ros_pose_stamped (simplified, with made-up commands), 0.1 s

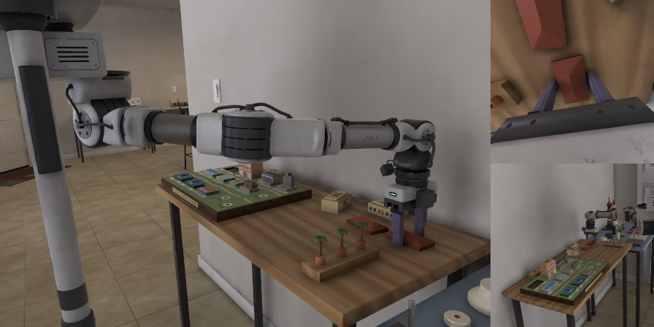R 774 -392 833, -1 0 -100, 100 -5 -1, 59. Base. Camera 97 -851 1178, 49 84 -21, 86 -51 -5
pose: {position: {x: 0.7741, y: -0.3919, z: 0.8332}, orientation: {x: -0.724, y: -0.690, z: 0.003, w: 0.001}}
gripper: {position: 0.0590}
base: {forward: 0.0000, left: 0.0000, turn_left: 0.000}

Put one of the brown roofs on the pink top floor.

pose: {position: {x: 0.7740, y: -0.3921, z: 0.8334}, orientation: {x: -0.724, y: -0.689, z: 0.003, w: 0.001}}
gripper: {position: 0.0400}
base: {forward: -0.0001, left: -0.0001, turn_left: 0.000}
